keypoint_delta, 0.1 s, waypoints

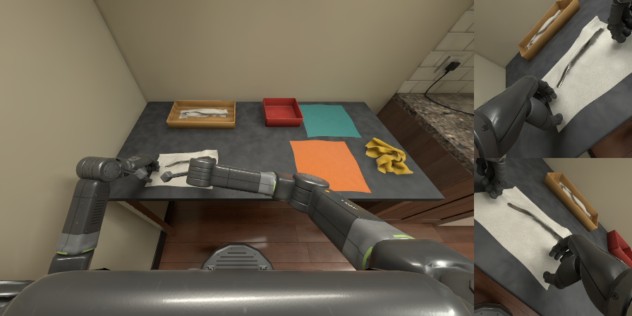R -131 562 330, 0 100 0, -17 0 98, 36, tips 15 21 124, 21 72 125, 4 72 125, -12 72 121, -28 74 109. L -347 562 340, 0 100 0, -17 0 -99, 36, tips 15 -22 124, 21 -72 126, 4 -72 125, -12 -73 122, -28 -75 109. Base. Head 0 53. Camera 593, 0 80 60, 100 0 0

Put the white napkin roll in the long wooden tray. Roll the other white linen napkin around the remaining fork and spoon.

R500500499499500506500500497t500500500i500499500m500500500r500500500l500500500 L500500500499500495501500504t500500500i500501500m500500500r500500500l500500500 B500500500
